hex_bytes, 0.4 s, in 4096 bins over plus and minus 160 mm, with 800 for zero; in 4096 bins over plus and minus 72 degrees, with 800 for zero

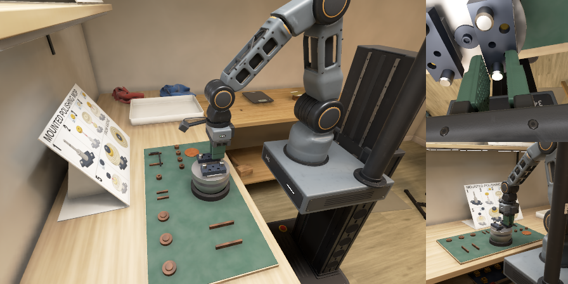R 22 395 581, 0 100 0, -25 0 97, 20. Base. Camera 526, 1 52 85, 100 -2 0

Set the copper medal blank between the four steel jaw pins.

801806791800800800B6B800800800
